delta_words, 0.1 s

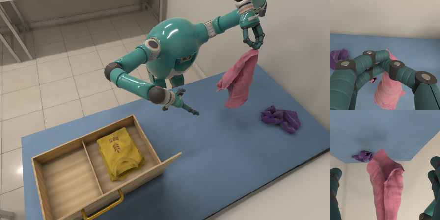R 163 757 583, 69 63 35, -45 0 89, 126, tips 0 -75 145, 12 74 147, -12 74 146. L 427 502 707, 34 62 -71, -90 1 -43, 0, tips 0 1 141, 12 -2 143, -12 -6 145. Base. Camera 1030, 4 82 57, 100 -5 0

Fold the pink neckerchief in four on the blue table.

R close 1t500500500i500500500m500500500 L right 0 open 1t500482488i500514493m500518490 B500500500
